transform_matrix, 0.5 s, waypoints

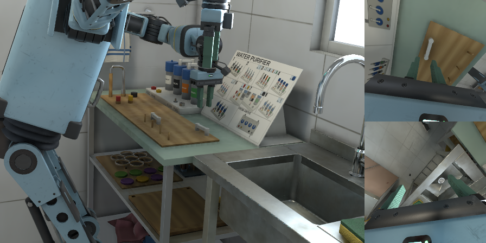R 334 -371 353, -1 0 -100, 42 91 0, 110. L 479 107 113, 0 0 -100, -94 -33 0, 29. Base. Camera -36 -1508 543, 25 93 -28, 97 -24 6
right matrix: -0.906 0.422 -0.006 0.334 0.422 0.907 -0.001 -0.371 0.005 -0.003 -1.000 0.353; gripper: 0.110
left matrix: 0.328 -0.945 -0.001 0.479 -0.945 -0.328 0.004 0.107 -0.004 0.000 -1.000 0.113; gripper: 0.029
base: 0.000 0.000 0.000

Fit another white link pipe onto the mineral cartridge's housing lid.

right matrix: -0.906 0.422 -0.005 0.334 0.422 0.906 0.000 -0.371 0.005 -0.002 -1.000 0.353
left matrix: 0.310 -0.951 0.005 0.476 -0.951 -0.310 -0.001 0.091 0.002 -0.005 -1.000 0.072
